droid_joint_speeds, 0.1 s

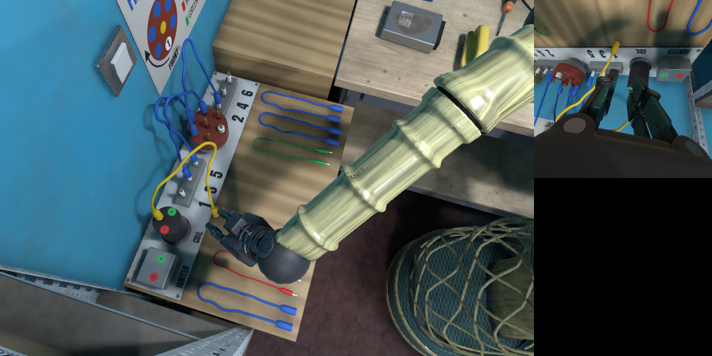R joints 127 -5 34 81 -80 -54 105, 932 48 185, 56 -32 -77, 50 87 1, 26. Torso joints 582. Camera 827 219 953, 4 -36 -93, -99 -15 2

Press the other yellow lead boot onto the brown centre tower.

[0.00, 0.00, 0.00, 0.00, 0.00, 0.00, 0.00, 0.77, 0.000]
